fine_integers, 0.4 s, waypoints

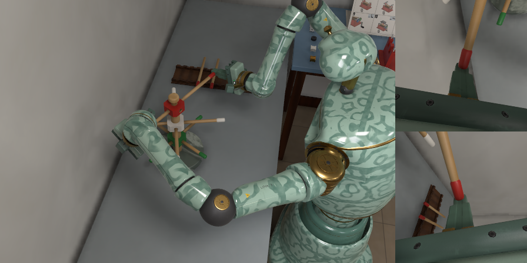R 579 -63 268, 94 -21 -26, 25 -6 97, 0. L 681 375 266, 49 -13 -86, -84 20 -50, 0. Base. Camera 136 915 1232, 30 -56 -77, -89 -46 -1
57863,-6341,26812,15188,12106,9307,0,68076,37478,26636,-17129,21711,-5966,0,0,0,0

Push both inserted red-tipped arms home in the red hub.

58011,-4877,26886,15037,12340,9549,0,67762,35727,26590,-17119,21920,-6106,36,-32,63,9
